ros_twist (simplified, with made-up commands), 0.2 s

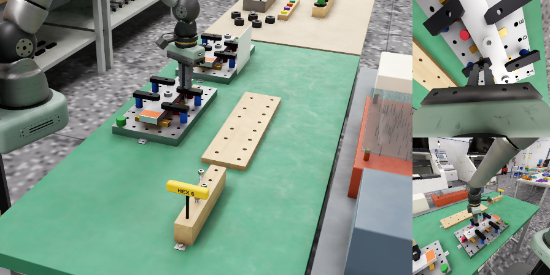R 391 -303 908, 1 0 -100, 6 100 0, 11. Base. Camera -694 -1235 1547, 68 53 -50, 63 -78 3

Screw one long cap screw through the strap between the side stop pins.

twist: {linear: {x: 0.000, y: 0.000, z: 0.000}, angular: {x: 0.03, y: 0.02, z: -1.98}}
gripper: {position: 0.025}
cmd_vel: {linear: {x: 0.000, y: 0.000}, angular: {z: 0.00}}
